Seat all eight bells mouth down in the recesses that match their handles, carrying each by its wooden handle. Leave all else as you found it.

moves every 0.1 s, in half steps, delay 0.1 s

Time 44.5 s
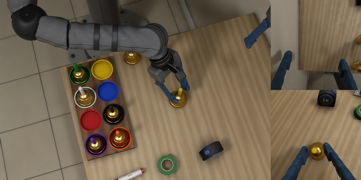C571 R530784344537586466432500426042e423718376 L593742372500600500402500482124e528708415

R500500500500500500465
hold
hold
hold
R491478503
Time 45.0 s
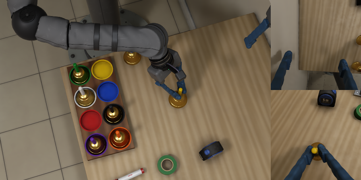C571 R530784344537586466432500426011e423718376 L593742372500600500402500482124e528708415

R477456509
R445436521e442464482
R414432534
R388444545
R372458551
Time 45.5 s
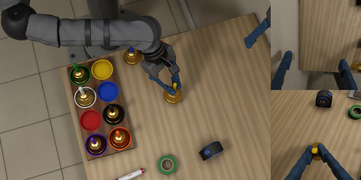C571 R523776347537586466432500426011e416713374 L593742372500600500402500482124e528708415

R364474555502502501500
R361486556
R360496557
R360502557e372498515
R361508556e372504522
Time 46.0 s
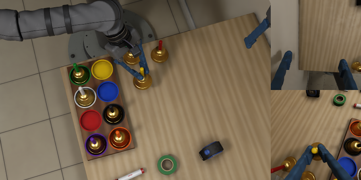C571 R497770358538586465432500427011e389708373 L593742372500600500402500482124e528708415

R364516555502502504500
R376522551
R393526544
R420528533
R447528522
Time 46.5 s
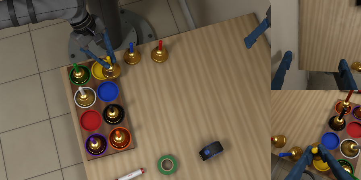C571 R471773368536586465431500427011e365709378 L593742372500600500402500482124e528708415

R472522513
R488512507500500500500
hold
hold
hold
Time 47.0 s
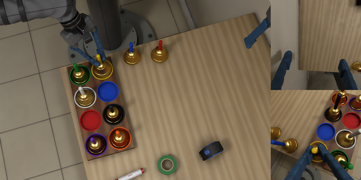C571 R464777371536587466431500427011e359711381 L593742372500600500402500482124e528708415

R500508500
R498518499
R498526499
R500528500
R499520502
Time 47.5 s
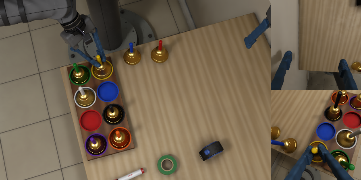C571 R464779371536587465431500427011e359712381 L593742372500600500402500482124e528708415

R500512500500500500532
R500506500
R500502500
hold
hold
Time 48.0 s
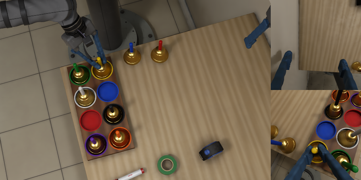C571 R464782371536587465431500428012e359713381 L593742372500600500402500482124e528708415

hold
hold
hold
R500480500
R500456500
R504424505
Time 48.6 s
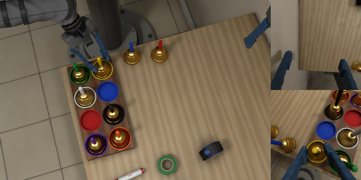C571 R464782371536587465431500428043e359713381 L593742372500600500402500482124e528708415

R513404513500498500500
R531406536500496500500
R552424559500494500500
R568456577502494501500
R576484585502494501500
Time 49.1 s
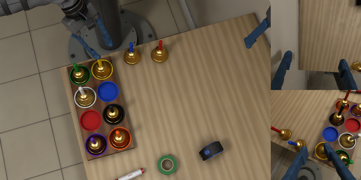C571 R468765376537586466432500426043e363704380 L593742372501600500402500482124e528708415

R570506579
R559518566
R539526546
R523530527
hold
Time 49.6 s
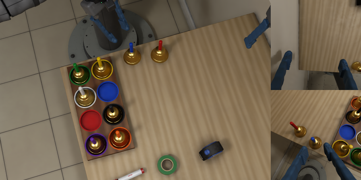C571 R482766391537587467434500425043e383701374 L593742372501600500402500482124e528708415

hold
R502504501
R500502500
hold
hold
R513518487
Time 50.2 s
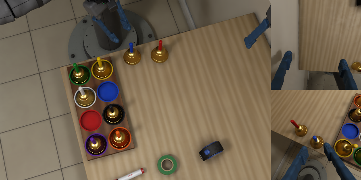C571 R483768392538587467434500425043e385703373 L593742372500600500402500482124e528708415

R528536476
R542560466
R543572464e528556497
R533570472
R522560481
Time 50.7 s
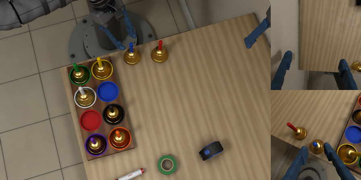C571 R488776387537587468434500425043e389708373 L593742372501600500402500482124e528708415

R511540491498498499500
R503524495
hold
R500504500
hold
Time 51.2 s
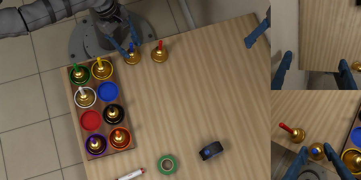C571 R491784385538587467435500424043e390714373 L593742372501600500402500482124e528708415

R499500502500500500460
R499500502500500500460
R500500500500500500460
R500500500500500500464
hold
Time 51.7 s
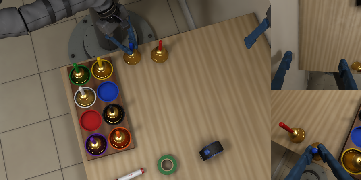C571 R491784385538587467435500424011e390715373 L593742372500600500402500482124e528708415

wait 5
R498478496
R492452487
R478426461500498500500
R463416437500496500500
R447428411500494500500
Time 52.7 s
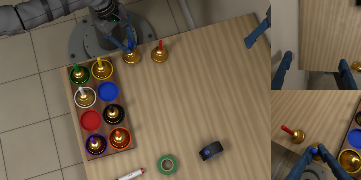C571 R489778383538587467435500424011e388711373 L593742372500600500402500482124e528708415

R436446394500492500500
R429472384500490500500
R428496381500490500500
R435520396498492499500
R448538417
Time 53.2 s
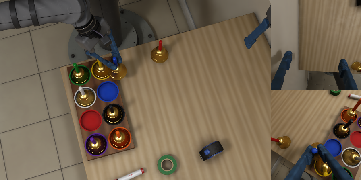C571 R477769363540587470440500420011e368705377 L593742372500600500402500482124e528708415

R465546445
R481542468
R490528486
R496514495
hold
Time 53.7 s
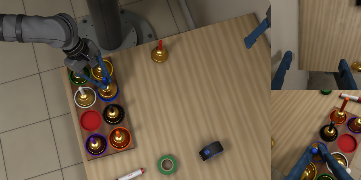C571 R470776351541586471441500419011e361710380 L593742372500600500402500482124e528708415

hold
hold
R500510500
R500518500500498500500
R500526500
R500526500
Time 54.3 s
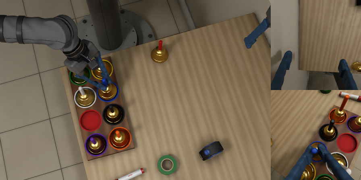C571 R469777351540586470441500419011e361711380 L593742372500600500402500482124e528708415

R500522500
R500514500500500500531
hold
hold
hold
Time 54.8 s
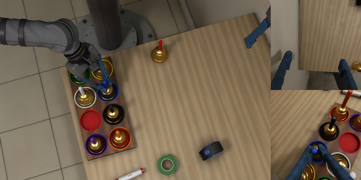C571 R469782351541586471442500419011e361713380 L593742372500600500402500482124e528708415

hold
hold
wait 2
R500476500
R502448501
R506410506
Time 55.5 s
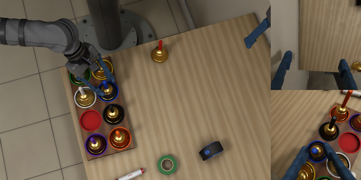C571 R469782351541587471442500419042e361713380 L593742372500600500402500482124e528708415

R513390516
R534390540
R556406564502498501500
R576440588
R587468600e593480473
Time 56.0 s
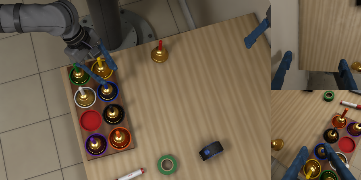C571 R474762356541586471442500418042e364703379 L593742372501600500402500482124e528708415

R593494606500498500500
R595510610500496500500
R596520608
R593526606
R583530595501498498500
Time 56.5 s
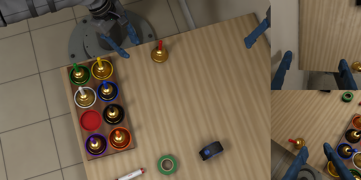C571 R493760376541587472443500417042e385700374 L593742372501600500402501482124e528708415

R571532581
R548534557
R530534535500498500500
R513526516
R504514508
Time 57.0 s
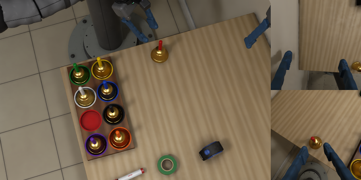C571 R506766391541587472444500417042e404701373 L593742372501600500402500482124e528708415

hold
hold
hold
hold
R517518490
R533536479
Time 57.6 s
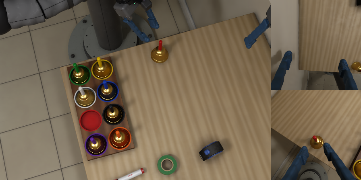C571 R507768392541587472445500417042e406702373 L593742372500600500402500482124e528708415

R546560471e531548501
R547572469
R536572476
R523560484
R512540493
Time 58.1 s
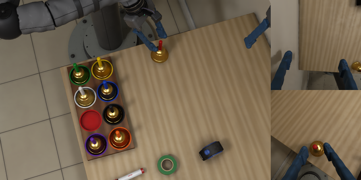C571 R514779387541587473445500417042e411710373 L593742372501600500402500482124e528708415

R504524498
hold
hold
hold
R500500500500500500460
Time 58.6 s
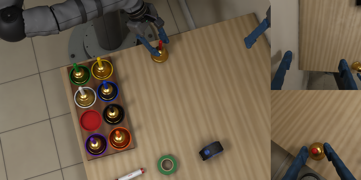C571 R516784386541587472445500417042e412714373 L593742372501600500402500482124e528708415

R500500500500500500460
R500500500500500500460
hold
hold
R500500500500500500467
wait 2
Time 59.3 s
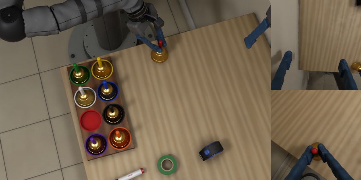C571 R515784386541587472445500417011e412714373 L593742372500600500402500482124e528708415

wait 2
R493480493
R484458484
R467430466500502500500
R450416449500506500500
R437410433500510500500e418450496
R428410425500512500500
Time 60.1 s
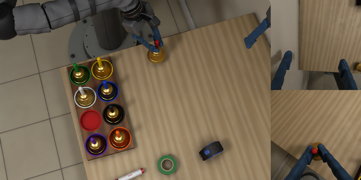C571 R511775382541587472444500417011e406708373 L593742372500600500402500482124e528708415

R424416420500514500500
R420420415500516500500
R417428412500516500500
R413432410500518500500
R412440409500516500500
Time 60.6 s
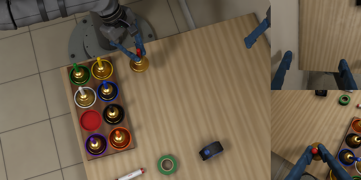C571 R496759366539587468436500423011e388699373 L593742372500600500402500482124e528708415

R410446405500516500500
R408458404500516500500
R406468400499518502500
R405488402499518502500
R405508402499516502500
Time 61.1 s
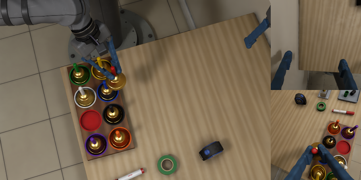C571 R477748347535587464428501431011e371695377 L593742372500600500402500482124e528708415

R410538408500516500500
R421564417500516500500
R435592435500516500500
R451608450497516501500
R468608469497514501500
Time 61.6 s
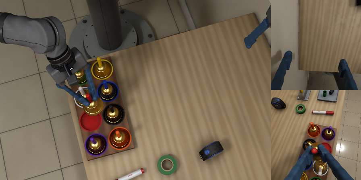C571 R461754331531587461421501438011e360700381 L593742372500600500402500482124e528708415

R481600482
R491578492500506500500
R495556497
R497532501
R499514502
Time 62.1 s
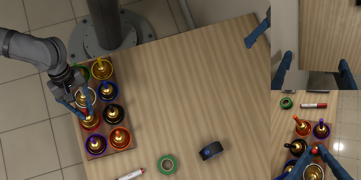C571 R455775325528587458417500445011e359709381 L593742372501600500402500482124e528708415

hold
hold
hold
R500510500
R501518498
R501526498
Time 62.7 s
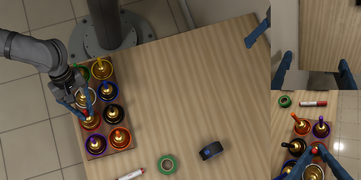C571 R455777325528587458417500445011e359710381 L593742372500600500402500482124e528708415

R500526500
R500520500
R500514500500500500531
hold
hold
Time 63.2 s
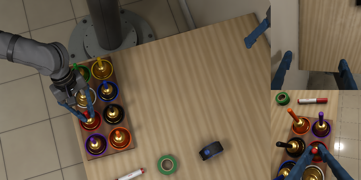C571 R455782325527587458417500445011e360712381 L593742372500600500402500482124e528708415

hold
hold
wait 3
R499476502
R499448502
R498410503
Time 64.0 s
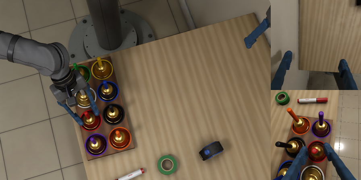C571 R455782325527587459417500445042e360712381 L593742372500600500402500482124e528708415

R496386509
R492376512
R492380516
R492400516
R492424512
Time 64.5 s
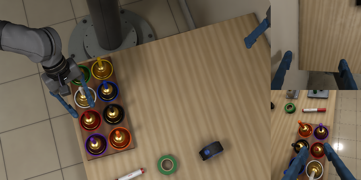C571 R454761327528587458417500445042e357702382 L593742372500600500402500482124e528708415

R496454507
hold
R500492500
hold
hold
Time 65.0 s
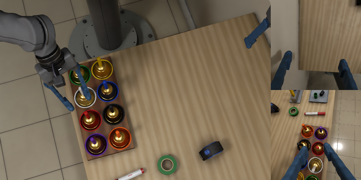C571 R453751328528587458417500445042e357697383 L593742372500600500402500482124e528708415

hold
hold
hold
hold
hold
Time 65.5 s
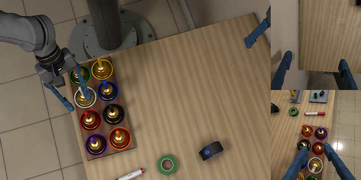C571 R453750328527587458417500445042e357697383 L593742372500600500402500482124e528708415

hold
hold
hold
hold
hold
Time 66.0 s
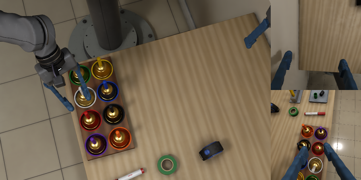C571 R453750328527587458417500445042e357697383 L593742372500600500402500482124e528708415

done
